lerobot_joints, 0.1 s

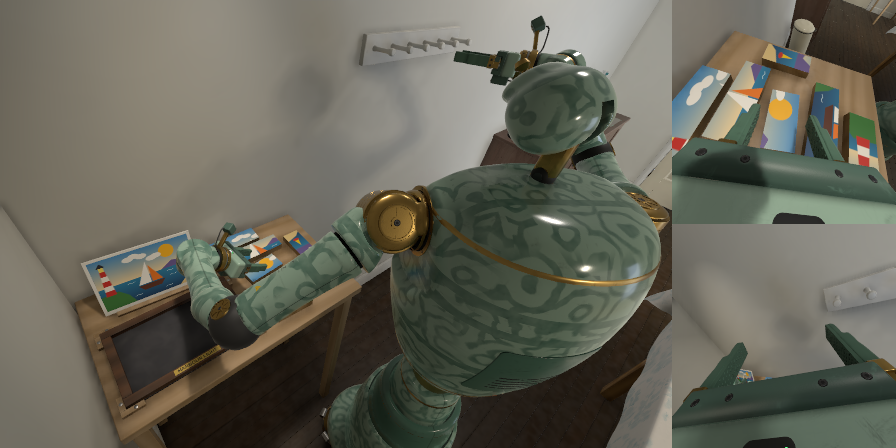R joints 87 32 -42 121 -134 66 26, 441 -1 627, 54 84 -7, 82 -55 -16, 110. L joints -34 52 28 83 141 -79 107, 298 498 71, 51 -62 -60, -77 -63 0, 65. Torso joints 425. Camera -378 422 827, 73 -16 -66, -11 -99 11
{"right_j1.pos": 87.0, "right_j2.pos": 31.8, "right_j3.pos": -41.9, "right_j4.pos": 121.1, "right_j5.pos": -134.1, "right_j6.pos": 66.0, "right_j7.pos": 25.5, "right_grip.pos": 100, "left_j1.pos": -33.8, "left_j2.pos": 52.2, "left_j3.pos": 27.7, "left_j4.pos": 83.3, "left_j5.pos": 140.6, "left_j6.pos": -78.9, "left_j7.pos": 107.0, "left_grip.pos": 59, "t1.pos": 425.0}

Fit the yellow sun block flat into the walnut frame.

{"right_j1.pos": 87.0, "right_j2.pos": 31.7, "right_j3.pos": -41.9, "right_j4.pos": 121.1, "right_j5.pos": -134.1, "right_j6.pos": 66.0, "right_j7.pos": 25.5, "right_grip.pos": 100, "left_j1.pos": -33.8, "left_j2.pos": 52.2, "left_j3.pos": 27.2, "left_j4.pos": 83.1, "left_j5.pos": 139.7, "left_j6.pos": -78.3, "left_j7.pos": 107.0, "left_grip.pos": 59, "t1.pos": 425.0}
